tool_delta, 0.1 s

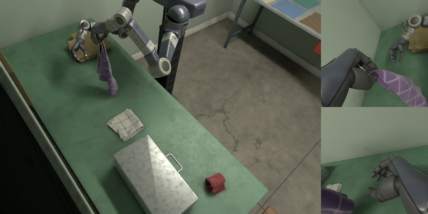R -392 1049 1106, 53 48 -70, -79 -1 -61, 24, tips 15 28 125, 21 66 125, 4 66 126, -13 67 122, -27 69 109. L -241 812 1011, -14 99 5, 94 14 -31, 0, tips 13 -47 121, 20 -56 125, 4 -56 125, -13 -52 122, -28 -54 109. Base. Camera 2041, 8 80 59, 100 -10 0

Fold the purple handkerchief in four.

R498497489500504500502t500499500i500501500m500501500r500500500l500501500 L500500498500501508500t505481490i500516493m501505497r500500500l500500500 B500500500
